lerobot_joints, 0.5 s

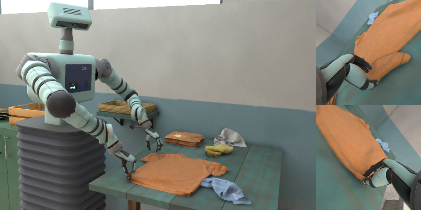R joints 66 41 -103 109 34 -70 120, 400 -83 827, 0 0 -100, 97 26 0, 0, tips 12 36 104, 19 46 105, 3 38 105. L joints 11 58 -46 123 31 -75 87, 361 248 840, 0 0 -100, -100 0 0, 32, tips 13 -17 104, 18 -61 105, 3 -62 105. Torso joints 331. Base. Camera 981 -1110 1324, -40 90 -16, 91 41 3
{"right_j1.pos": 66.2, "right_j2.pos": 40.6, "right_j3.pos": -103.1, "right_j4.pos": 109.4, "right_j5.pos": 33.9, "right_j6.pos": -70.3, "right_j7.pos": 120.2, "right_grip.pos": 0, "right_thumb_x.pos": 12.5, "right_thumb_y.pos": 35.7, "right_thumb_z.pos": 104.2, "right_index_x.pos": 18.7, "right_index_y.pos": 45.7, "right_index_z.pos": 104.7, "right_middle_x.pos": 2.9, "right_middle_y.pos": 38.1, "right_middle_z.pos": 105.2, "left_j1.pos": 11.2, "left_j2.pos": 57.5, "left_j3.pos": -45.9, "left_j4.pos": 123.0, "left_j5.pos": 30.9, "left_j6.pos": -74.8, "left_j7.pos": 86.7, "left_grip.pos": 40, "left_thumb_x.pos": 12.8, "left_thumb_y.pos": -16.8, "left_thumb_z.pos": 104.2, "left_index_x.pos": 17.8, "left_index_y.pos": -61.5, "left_index_z.pos": 105.1, "left_middle_x.pos": 3.2, "left_middle_y.pos": -62.0, "left_middle_z.pos": 104.8, "t1.pos": 330.9, "forward.pos": 0.0, "left.pos": 0.0, "turn_left.pos": 0.0}

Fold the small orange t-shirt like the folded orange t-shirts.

{"right_j1.pos": 66.1, "right_j2.pos": 40.5, "right_j3.pos": -103.1, "right_j4.pos": 109.2, "right_j5.pos": 33.8, "right_j6.pos": -70.2, "right_j7.pos": 120.2, "right_grip.pos": 0, "right_thumb_x.pos": 18.3, "right_thumb_y.pos": 72.0, "right_thumb_z.pos": 79.7, "right_index_x.pos": 15.5, "right_index_y.pos": 22.9, "right_index_z.pos": 91.8, "right_middle_x.pos": 5.6, "right_middle_y.pos": 24.8, "right_middle_z.pos": 96.3, "left_j1.pos": 10.7, "left_j2.pos": 55.5, "left_j3.pos": -48.5, "left_j4.pos": 118.3, "left_j5.pos": 25.9, "left_j6.pos": -70.2, "left_j7.pos": 86.4, "left_grip.pos": 40, "left_thumb_x.pos": 12.7, "left_thumb_y.pos": -16.9, "left_thumb_z.pos": 104.2, "left_index_x.pos": 18.0, "left_index_y.pos": -62.0, "left_index_z.pos": 105.2, "left_middle_x.pos": 3.5, "left_middle_y.pos": -62.5, "left_middle_z.pos": 104.7, "t1.pos": 331.8, "forward.pos": -0.3, "left.pos": 0.0, "turn_left.pos": 0.0}
